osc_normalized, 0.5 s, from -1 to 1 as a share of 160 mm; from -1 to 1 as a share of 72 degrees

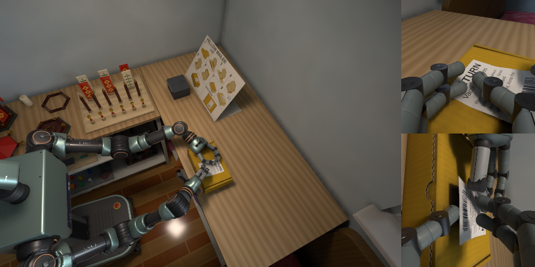R 708 -35 100, 66 60 -45, 53 6 84, 17, tips 0 -17 145, 12 16 146, -12 16 146. L 787 0 89, 52 -80 -30, -85 -53 -5, 6, tips 0 13 146, 12 -12 147, -12 -8 145. Base. Camera 548 -367 1082, 19 47 -86, 95 -32 4

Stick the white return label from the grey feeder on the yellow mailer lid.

[-0.196, -0.198, -0.026, -0.053, -0.005, -0.019, 0.53, 0.000, -0.034, 0.000, 0.000, 0.038, 0.000, 0.000, 0.034, 0.000, -0.002, 0.000, 0.002, 0.000, 0.000, 0.000, 0.84, 0.000, 0.000, 0.000, 0.000, 0.000, 0.000, 0.000, -0.021, 0.008, 0.000, 0.000, 0.000]
